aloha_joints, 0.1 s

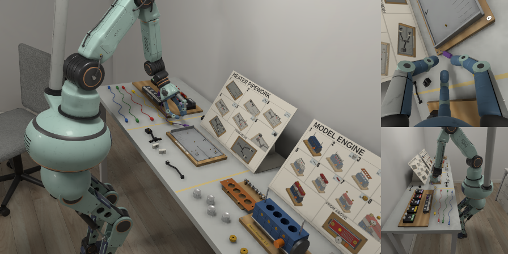R joints -17 28 130 -85 45 -19, 393 -45 67, 29 -62 -73, -31 66 -68, 26, tips 0 -21 147, 19 11 147, -18 10 147. Torso joints 258. Base. Camera -364 -1293 807, 48 73 -48, 86 -50 9
[-0.300, 0.495, 2.276, -1.483, 0.791, -0.329, 0.18, 0.000, -0.021, 0.147, 0.019, 0.011, 0.147, -0.018, 0.010, 0.147, 0.258, 0.000, 0.000, 0.000]

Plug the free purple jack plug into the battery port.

[-0.251, 0.562, 2.210, -1.464, 0.789, -0.325, 0.18, 0.000, -0.021, 0.147, 0.018, 0.011, 0.147, -0.019, 0.010, 0.147, 0.258, 0.000, 0.000, 0.000]
